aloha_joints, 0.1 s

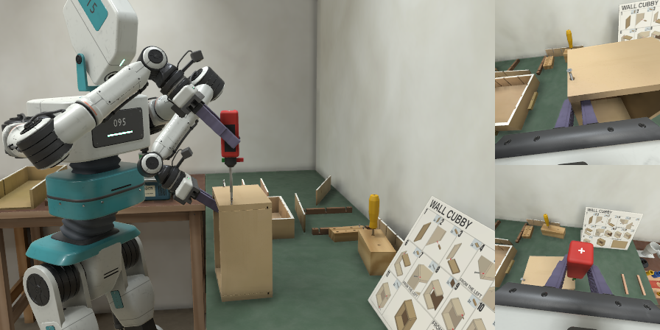R joints 92 31 -59 104 -109 86 38, 557 -50 407, 61 37 -70, 52 -86 0, 42. L joints 114 -9 -126 112 -104 95 156, 448 95 173, 64 51 -57, 63 -78 0, 15. Torso joints 388. Base. Camera 1162 -1036 577, -49 85 -20, 87 50 -2
[1.995, -0.153, -2.196, 1.950, -1.820, 1.660, 2.726, 0.11, 1.608, 0.549, -1.027, 1.822, -1.910, 1.501, 0.662, 0.32, 0.388, 0.000, 0.000, 0.000]

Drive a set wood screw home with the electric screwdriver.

[1.995, -0.153, -2.198, 1.947, -1.821, 1.658, 2.725, 0.00, 1.586, 0.553, -1.043, 1.829, -1.935, 1.485, 0.673, 0.01, 0.387, 0.000, 0.000, 0.000]
